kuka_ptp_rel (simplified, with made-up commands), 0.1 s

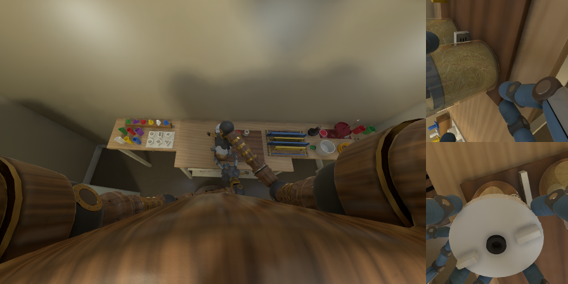R joints 94 13 -124 103 11 -95 99, 469 -112 160, 0 0 -100, 38 -93 0, 113, tips 0 -68 179, 66 1 179, -1 65 179, -67 0 179. L joints 36 2 -119 70 -50 -78 152, 359 -126 69, 76 12 -64, -34 -77 -54, 97, tips 0 17 179, 100 0 179, 0 -100 179, -17 0 179. Torso joints 730. Camera 92 -6 1130, 40 -3 -92, -8 -100 0

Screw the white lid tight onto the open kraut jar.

R: PTP_REL {A1 -2.12, A2 0.79, A3 1.20, A4 0.05, A5 0.82, A6 0.12, A7 -5.86}
R: GRIP(123.6)
R: SET_thumb({thumb_x 0.0, thumb_y -3.6, thumb_z 0.0})
R: SET_index({index_x 6.4, index_y -0.9, index_z 0.0})
R: SET_middle({middle_x 0.8, middle_y 6.5, middle_z 0.0})
R: SET_ring({ring_x -6.2, ring_y -0.2, ring_z 0.0})
L: PTP_REL {A1 1.25, A2 -1.15, A3 1.95, A4 -1.47, A5 -1.98, A6 2.61, A7 -0.79}
